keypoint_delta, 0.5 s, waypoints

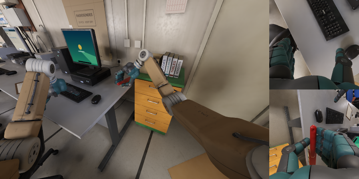R -101 336 617, -65 75 12, -67 -64 39, 16, tips 0 -26 180, 43 16 183, 14 16 183, -14 16 183, -43 16 183. L -494 374 470, -33 89 33, 79 7 61, 156, tips 0 97 180, 43 -93 183, 14 -93 183, -14 -93 183, -43 -93 183. Head -20 33. Camera 515, 0 55 83, 100 0 0

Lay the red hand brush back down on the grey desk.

R380525479597535500604571476t500522492i500489495m500492497r500491497l500489495 L499500500501500499501501499
